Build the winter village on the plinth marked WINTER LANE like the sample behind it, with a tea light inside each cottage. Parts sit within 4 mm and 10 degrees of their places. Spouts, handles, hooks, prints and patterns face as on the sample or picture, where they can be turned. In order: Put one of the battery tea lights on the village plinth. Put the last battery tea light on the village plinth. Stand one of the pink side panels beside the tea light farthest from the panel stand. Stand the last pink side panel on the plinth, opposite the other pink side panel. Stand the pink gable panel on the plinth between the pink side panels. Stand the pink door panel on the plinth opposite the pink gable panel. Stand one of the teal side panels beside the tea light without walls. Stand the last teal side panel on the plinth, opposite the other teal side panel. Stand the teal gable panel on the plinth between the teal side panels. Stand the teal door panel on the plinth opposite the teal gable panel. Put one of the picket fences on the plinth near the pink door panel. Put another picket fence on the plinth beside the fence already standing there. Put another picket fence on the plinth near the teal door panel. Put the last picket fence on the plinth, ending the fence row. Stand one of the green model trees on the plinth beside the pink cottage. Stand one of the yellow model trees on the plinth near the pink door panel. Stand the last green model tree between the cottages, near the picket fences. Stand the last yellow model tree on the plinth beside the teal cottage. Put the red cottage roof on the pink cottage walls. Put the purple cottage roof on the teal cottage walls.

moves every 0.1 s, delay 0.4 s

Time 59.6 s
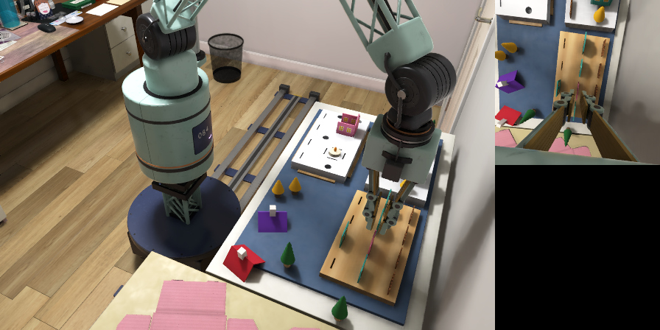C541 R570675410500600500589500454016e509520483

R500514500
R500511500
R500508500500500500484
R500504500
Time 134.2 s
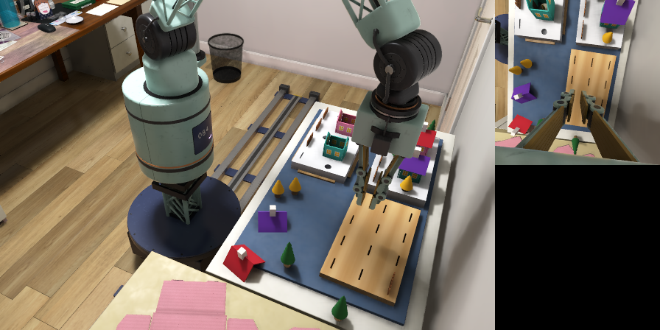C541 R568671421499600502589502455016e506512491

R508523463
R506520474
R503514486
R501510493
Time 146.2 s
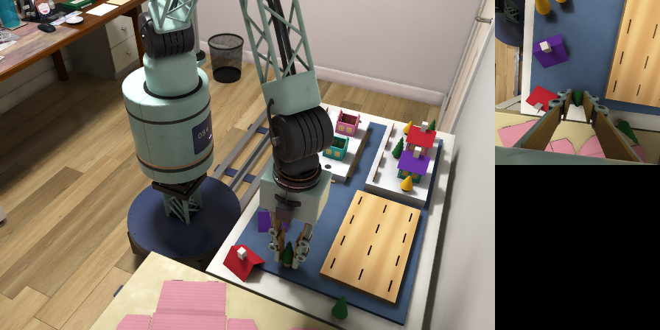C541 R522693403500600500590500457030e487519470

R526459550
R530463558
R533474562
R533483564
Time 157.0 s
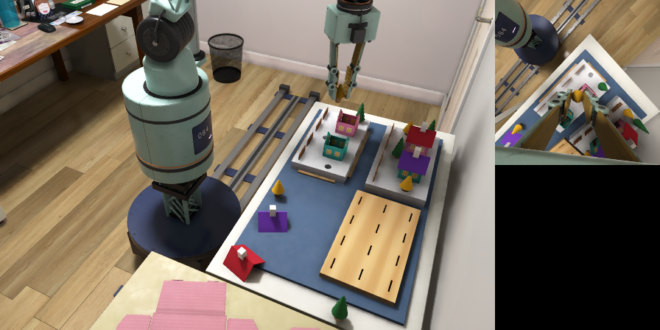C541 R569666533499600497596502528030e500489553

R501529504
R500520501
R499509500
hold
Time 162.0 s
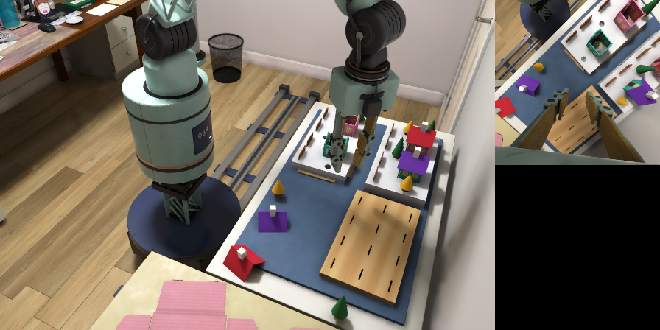C541 R559668449500600503597499524045e499501507

R488503427497504501500
R487505428497504501500
R488508431497504500500
R488513438497504500500
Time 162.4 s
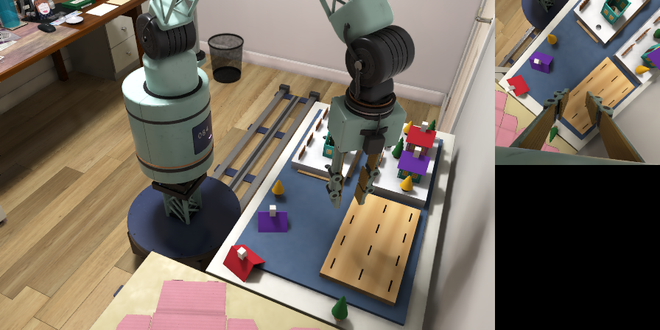C541 R554667419500600503598499517045e497509490

R490515447497503500500
R494518460497502500500
R495517472497502500500
R498513485
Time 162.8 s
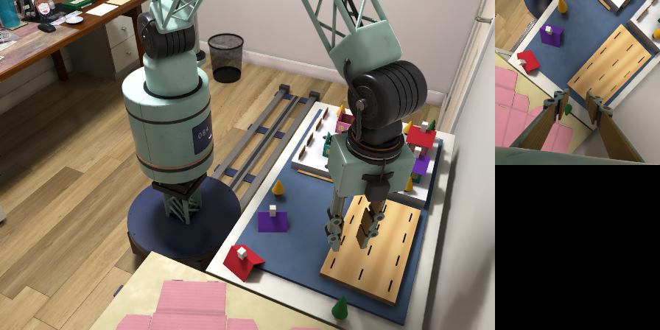C541 R549669390500600503599500512045e497521472

R500509493
R500505499
hold
hold
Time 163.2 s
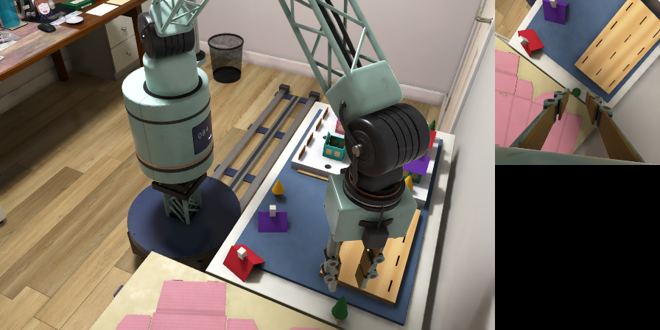C541 R546675373500600502600500508045e496532461

hold
R501504500
R500509500
R500516500
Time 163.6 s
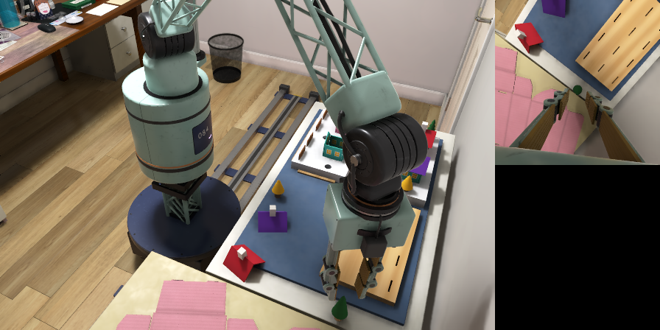C541 R546677371500600500600500508045e497533460

R500521500
R501525500
R500527500
R500526500
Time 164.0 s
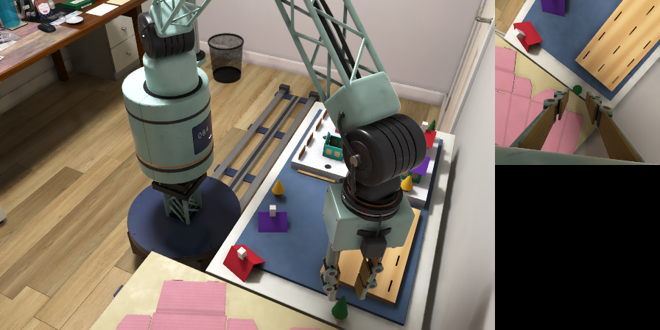C541 R546679371500600500600500508045e497533459

R500523500
R500517500
R500511500500500500483
R500506500
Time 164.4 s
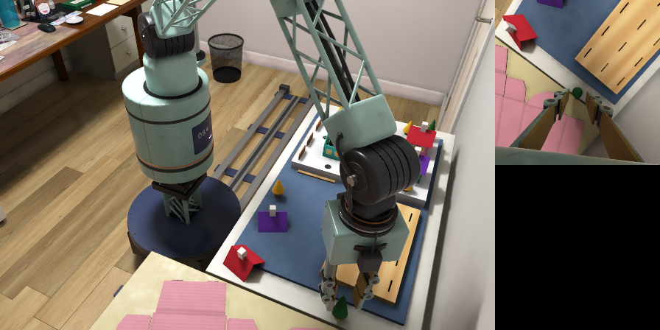C541 R546689371500600500600500508045e499538456

R500503500
hold
hold
hold
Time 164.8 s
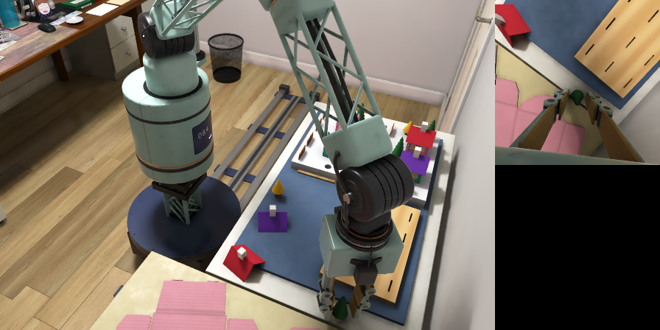C541 R546696371500600500600500508045e500542454

R500501500500500500497
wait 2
R500494500
R500487502
R501475508499501500500
R502467517500502500500
R503459530500503500500
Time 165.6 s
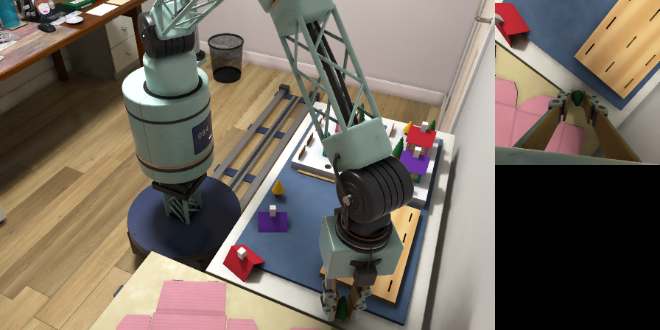C541 R546697371500600500600500508030e500542454

R504456542500504500500
R505456554501506500500
R506459562502507501500
R507468568502507501500
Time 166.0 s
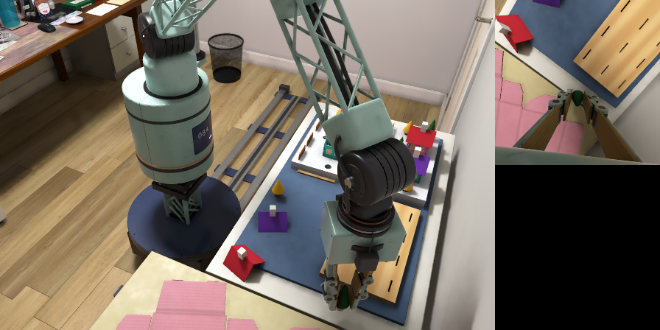C541 R547688374500600500600500506030e499535459

R508476571502507501500
R507486572502507501500
R507495572503507501500
R507500572503507500500
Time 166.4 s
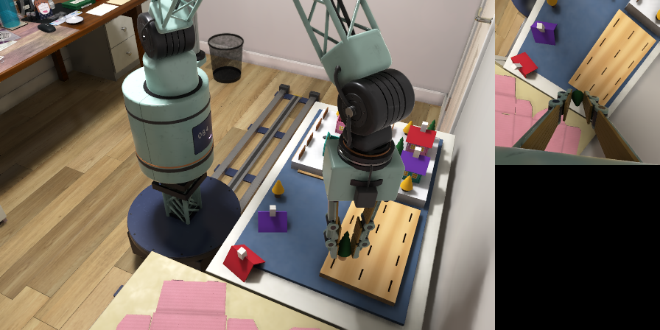C541 R548671395501600498600499498030e496517477

R507501572503508500500
R507500573503508500500
R507500572503507501500
R507500571503507501500
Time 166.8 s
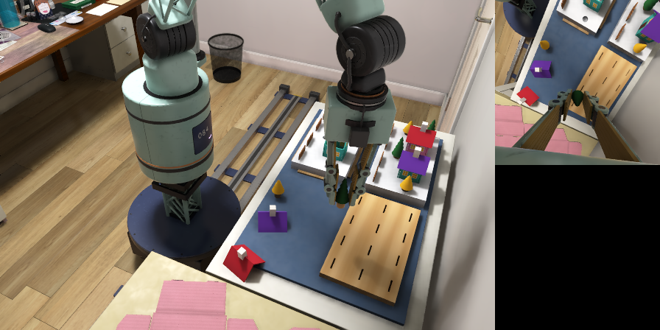C541 R551664424500600497599499488030e494503497

R508500572503507500500
R507501572503507500500
R507500572503507500500
R507501570503508500500
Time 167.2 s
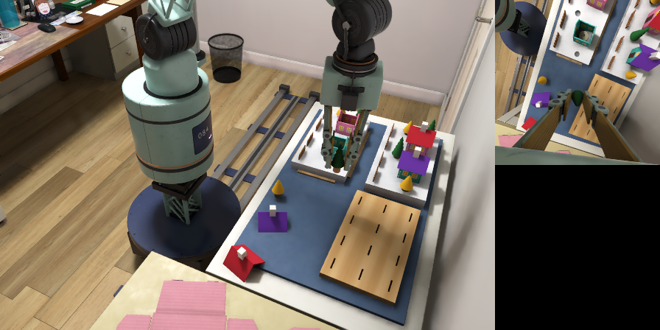C541 R553664454500600497597499477030e494496514

R507502567503507500500
R506510559503506500500
R505519550504505500500
R503528536504504500500
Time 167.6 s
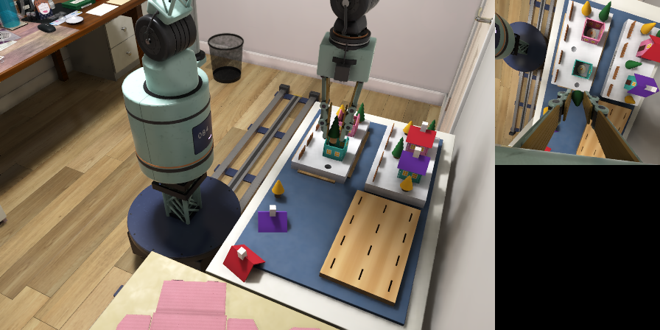C541 R556664483500600497595499468030e493490530

R503534524
R502536513503501499500
R501534505
R499527501
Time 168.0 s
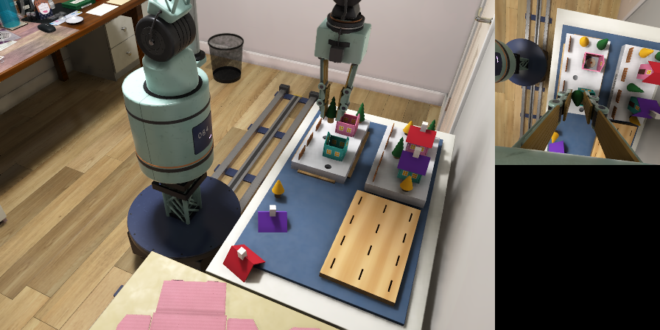C541 R558669510499600498591499458030e498489541

R500518500
R500509500
hold
hold
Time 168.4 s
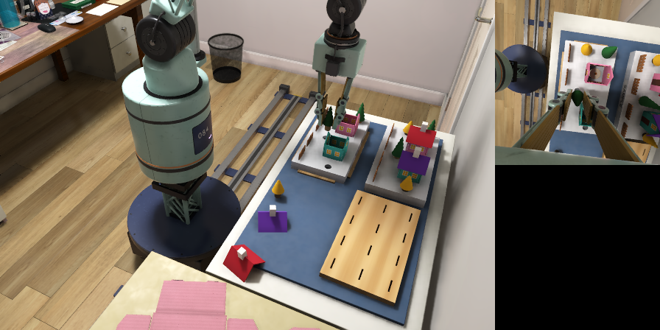C541 R559681515500600499590500457030e506494538

hold
R500502500
R500503500500500501500
R500504500
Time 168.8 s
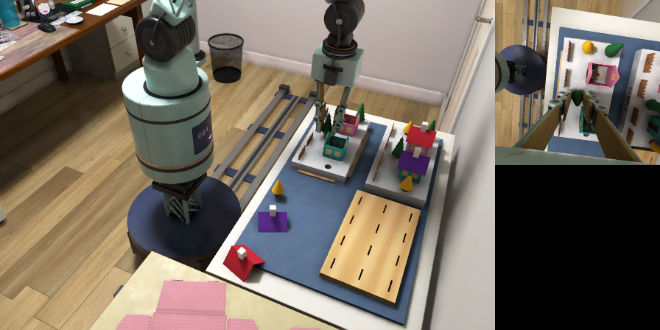C541 R559686515500600500590500457030e510496536

R501503500
R500503500
R500504500
R500505500
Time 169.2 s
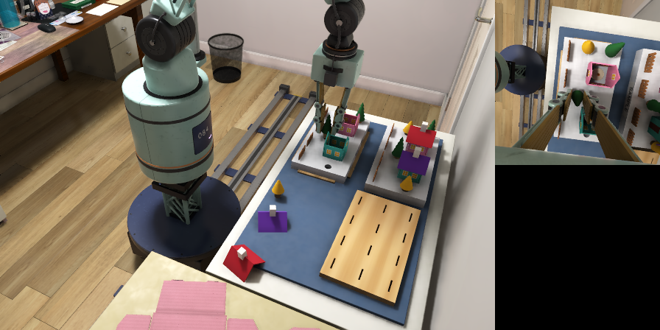C541 R559687515499600500590501457030e511497536

R500505500
R500505500
R500504500
R500503500
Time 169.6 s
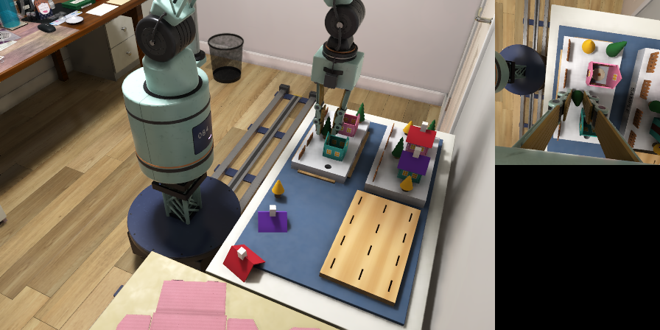C541 R559689515499600500590501457030e513498535

hold
hold
R500501500500500500511
hold
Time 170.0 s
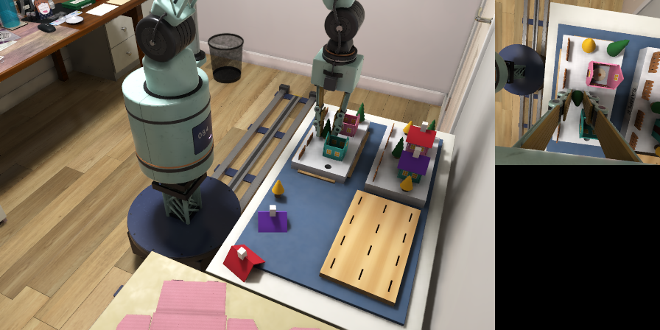C541 R559691515499600500590501457030e514499534

R500500500
hold
hold
hold
hold
